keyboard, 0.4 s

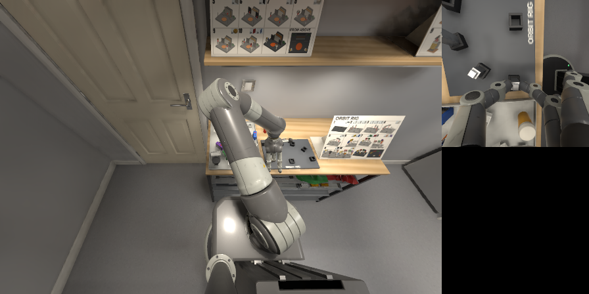R 329 823 470, 23 97 -9, -8 -7 -99, 12, tips 0 -19 175, 30 105 172, 0 16 177, -30 95 176. Base. Camera 896, 0 84 55, 100 0 0

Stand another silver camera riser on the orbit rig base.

> f12 x12
